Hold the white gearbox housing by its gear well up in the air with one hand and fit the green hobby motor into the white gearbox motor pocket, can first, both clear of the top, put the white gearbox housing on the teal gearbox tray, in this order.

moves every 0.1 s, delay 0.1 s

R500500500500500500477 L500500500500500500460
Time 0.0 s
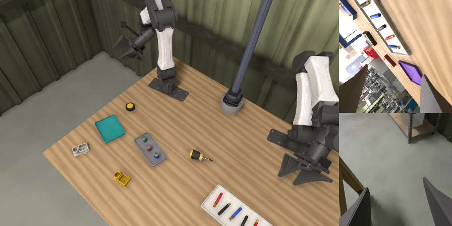C553 R437712500425552459451498587075 L602714340450557435581557488075

R496503495504495500500 L493494496501502498460
R490507487510488499500 L483483489502504495461
R484512476518479498500 L468473482502507492500
R480515467524471498500 L454471477502509490500
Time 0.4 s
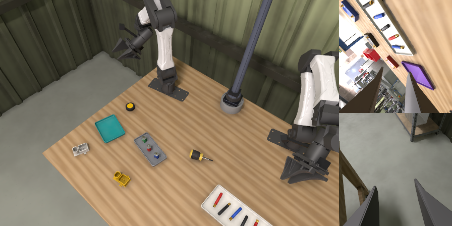C553 R435714496430556456443492581052 L598710337450561438583554486034

R479518461528466500500 L443474478502510488500
R480519459529465502500 L436477481502510488500
R481519457529464504500 L431481487500510489500
R481517456529464506500 L429487493498509490500
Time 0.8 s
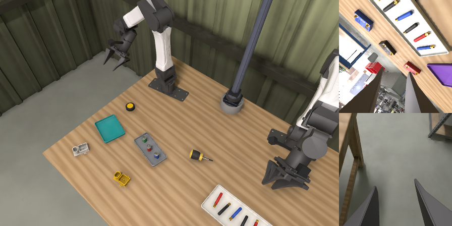C553 R428721481451573452415469542052 L577699329452568445587542475034

R481515456529463508500 L427494500497509490500
R483513457528463510500 L428499506496509491500
R482510456527463512500 L429503514495509492500
R481508454527463513500 L430506521495508493500
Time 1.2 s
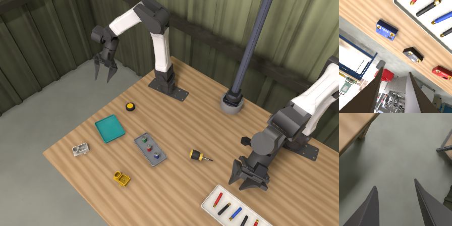C553 R422727465464585461412455484052 L550697328454571447588530463034

R481507450526464514500 L432509528495508493500
R482506446525464515500 L433511534494508494500
R485503443523464516500 L435513540494508495500
R487499441522466517500 L437515545493507496500
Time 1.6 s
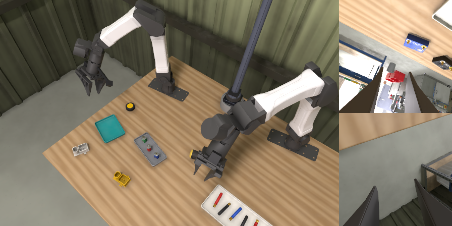C553 R416730446464589473442456432052 L524700339454570446586520452034

R491496440520468518500 L441516548493507496500
R494495439518469518500 L446518551493507497500
R498494439516471518500 L452520554493507497500
R501494438515473518500 L456522557493507498500
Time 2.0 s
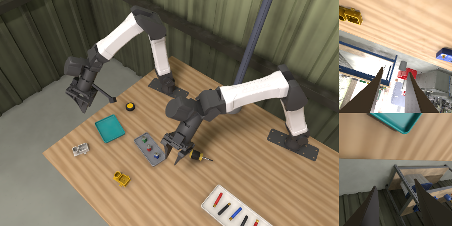C553 R413729424454586479486469406052 L502705356451567444581512443034

R505492438514475518500 L461523559492507498500
R508490438512476517500 L467524560492507499500
R510491442510478516500 L473525560493507499500
R512495447509481515500 L476526559493507500500
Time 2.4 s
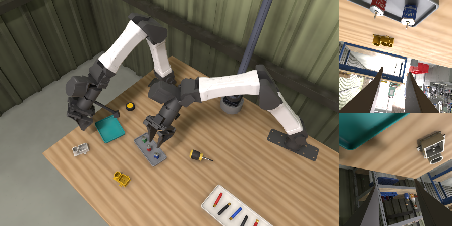C553 R415726401442578476523487404052 L488713378447562442576505435034

R511500457507485512500 L480526552494506501500
R507505466505489509500 L484524542495504501500
R504506477503493506500 L490518527497503501500
L494509514
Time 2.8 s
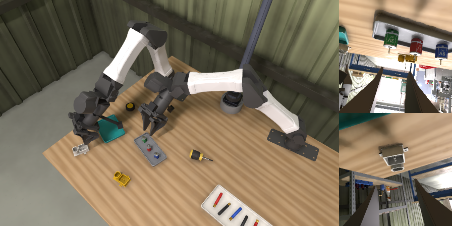C553 R419726386437571471541499409052 L481722395443558442571500430034

hold
hold
R498501499 L498502499
R495510501499501499500 L497506496500504500500
R494520502499502497500 L496510494501509500500
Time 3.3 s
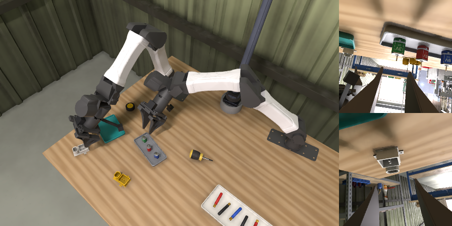C553 R419727385436571470542500409052 L480723397442557443570500429034

R492528503500502496500 L496519491501510499500
R491528502 L495522490500507499500
R491522500 L492514492
R492514499499500499500 L490504495500501502500
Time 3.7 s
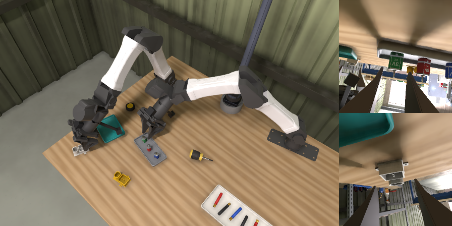C553 R416734385438573471541498409052 L479730395437559449562500422034

R494508499 L492501498
R496504499500500500500
R498502499
hold
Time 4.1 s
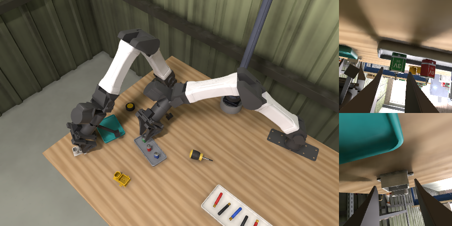C553 R415738385438573471541498409052 L476730394435557450562501421034

hold
L500503499
L502501499500501500500
L502501498
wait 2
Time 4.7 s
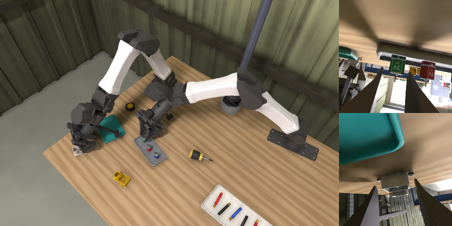C553 R414738385438573471541498409052 L477731394435557450561501421034

hold
R500501497500499501500
R501501495500498501460 L499496499500501500466
R500502496500499500460
R501502497500499500460
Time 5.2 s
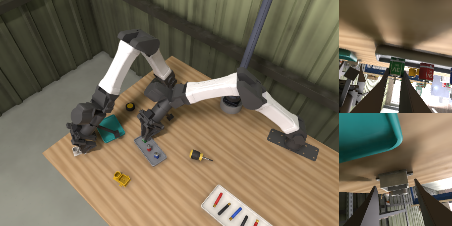C553 R415738384438573470542498409052 L477731394435558450561500421019

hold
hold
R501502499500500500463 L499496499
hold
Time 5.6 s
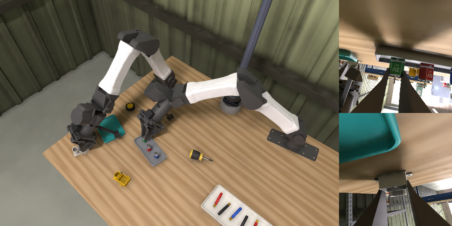C553 R415738384438572470542498409031 L477731394435558450561500421019

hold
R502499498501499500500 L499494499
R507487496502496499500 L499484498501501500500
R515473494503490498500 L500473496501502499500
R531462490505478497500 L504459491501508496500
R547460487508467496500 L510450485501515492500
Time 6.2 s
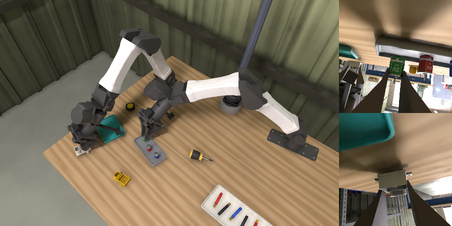C553 R419734383443575468549500413031 L477727393436560452559499420019

R558466487509459495500 L519452480502522488500
R561476491508457495500 L525461478503528487500
R563486497507456495500 L531470479504531488500
R564491500506456495500 L534475481505533490500
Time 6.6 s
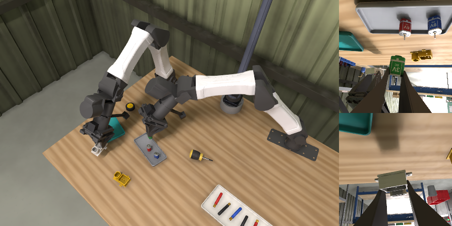C553 R440723379470583453586503449031 L485712386435571474532495405019

R565494503504455495500 L537478485505534494500
R564494506501455495500 L537480488506534497500
R565493509498455494500 L537481492506534501500
R565492511496455494500 L536480494506534505500
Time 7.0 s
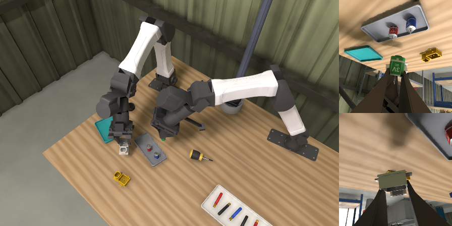C553 R464721380505586449600498506031 L498705380437577508488501401019

R566493513494456493500 L534480498507532510500
R565494514492457493500 L530481502507530513500
R562494515490460492500 L526484506506526514500
R556493515490465492500 L519489509505521513500
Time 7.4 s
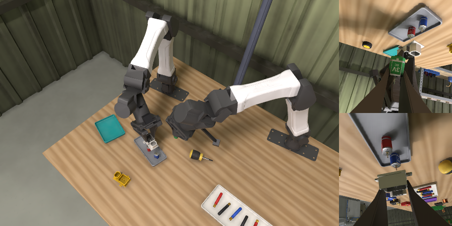C553 R489719385541580456580493560031 L510699380438567541449504414019

R546492514491473493500 L511497513504515511500
R535493511492480494500 L503503514503510508500
R521495507495488496500 L500503508
L499500503
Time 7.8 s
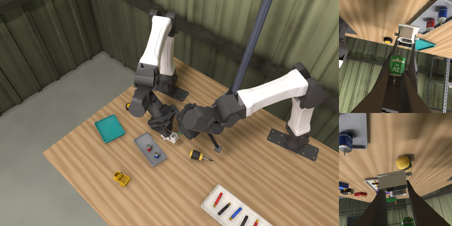C553 R504716390561571464555495584031 L513699384439558555434502425019

hold
hold
L494504506499500503500
L489512508497499504500
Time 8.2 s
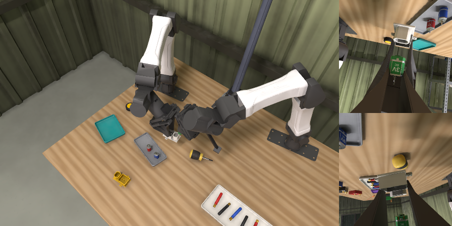C553 R505716390562570465553495585031 L513700384439557555434501425019

L489517508
L492517506498499502500
L494515503
L497513502
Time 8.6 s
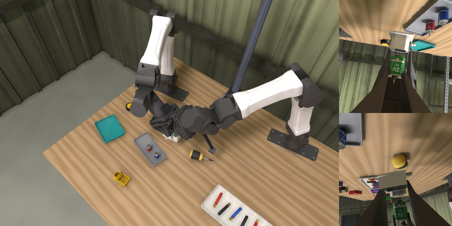C553 R505716390562570465553495585031 L509705387436557552435496424019

L498509501
hold
L500504501
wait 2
L502503502500500500500
L504502503
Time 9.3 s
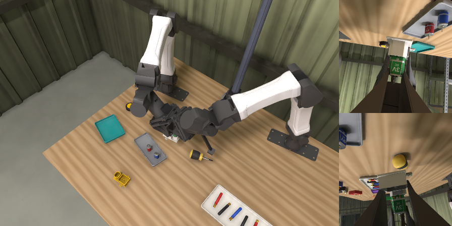C553 R505716390562571465553495585031 L509707387436556552435496424019

L505502503500500500500
L504502503
hold
hold
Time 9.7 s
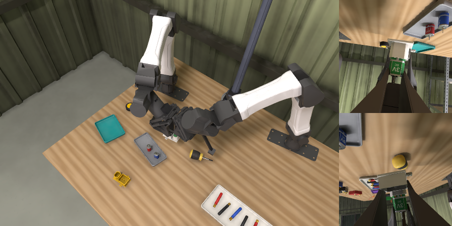C553 R505716390562571465553495585031 L510708387435556552435495424019

L501499502499498500500
R501499500499500500500 L500499501498497501500
L500501500499501498500
L500503498501504496500
L500502500504502497500
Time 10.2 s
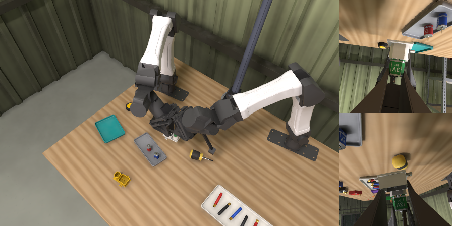C553 R505716390562571465553495585031 L509708387435557550436494423019

L501503500506497500500
L501507500504500502500
L501511501501504504500
L501509502499503502500
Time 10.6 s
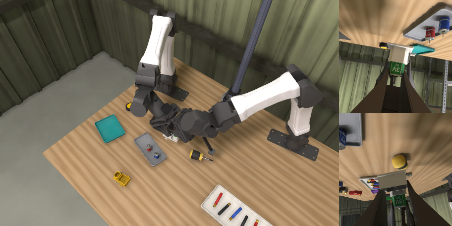C553 R505716390562571465553495585031 L509710387436556553436498423019

R501498499 L501509503499500498500
R503495497497499499500 L505512501499498494500
R503492494496499498500 L508516500499498493500
R503491494 L508516500500498493500
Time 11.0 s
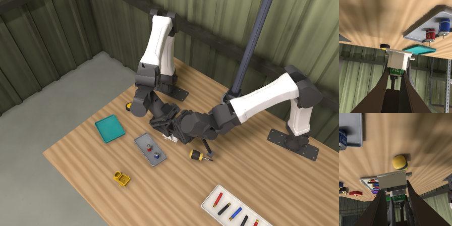C553 R505717390561571465553496585031 L509711387436555553434496425019

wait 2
R502494496497500499500 L505510501500499496500
R501497497498500500500 L502506501500500498515
R501497498 L502506500
L502506501
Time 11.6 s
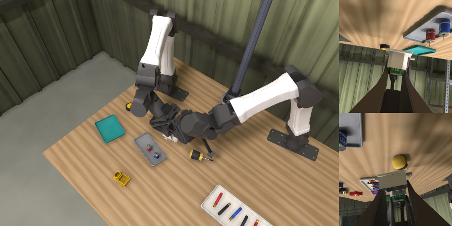C553 R505717390561571465553495584031 L509711387436555553434496425032

L502505503500500498500
R502499498 L501502499
L503494495500500500500
L506484493500500501500
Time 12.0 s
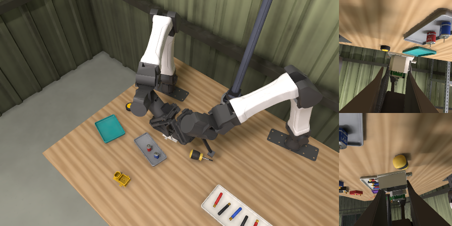C553 R505716390561571465553496585031 L510712387436556553435497424034

L510476489500500502500
R500499500500501500500 L512471486
R490501502502508502500 L513470487
R479502505505516504500 L512470489
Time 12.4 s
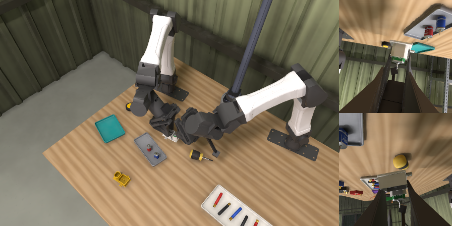C553 R504716390560571464555496584031 L514705383436556553435497424034

R467504507507525506500 L511475493
R460504508508530507500 L509479494
R458504510507533507500 L508483495
R459502511506534506500 L506486496
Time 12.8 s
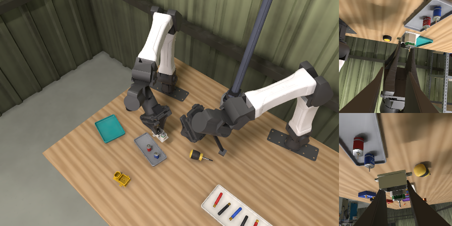C553 R492718393541579455579494561031 L517697380436555553435497424034

R460502513504536505500 L504490498
R461503513502536505500
R462503514501536504500
R464503514500535504500
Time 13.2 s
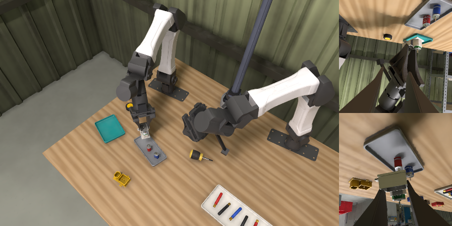C553 R477720397512584447598498519031 L519695380436556553435497424034

R465503514498535504500
R466504515497536504500
R467504516496536503500
R469504517494535503500
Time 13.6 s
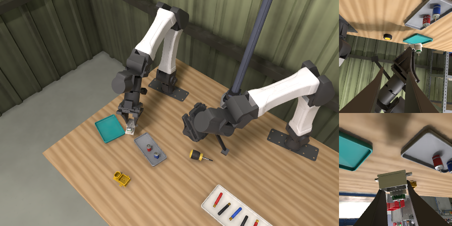C553 R464721403483583447596502472031 L519695380436556553435497424034

R469505517492535503500
R469507517491535504500
R471508516491532504500
R473508514492528504500
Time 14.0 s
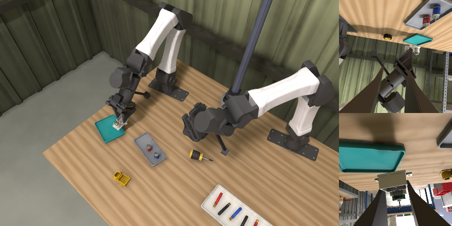C553 R453724409457577454574501433031 L519695380436556553435497424034

R477510510493522503500
R482512506495515502500
R489510503497508501500
hold
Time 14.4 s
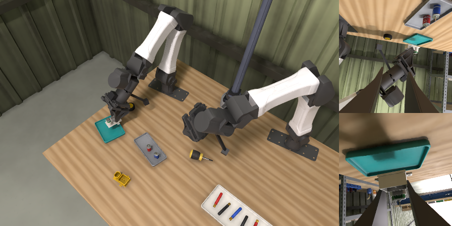C553 R445728413443573461554497416031 L519695380436556553435497424034

hold
hold
R493504498500501501500
R489510496500502501500
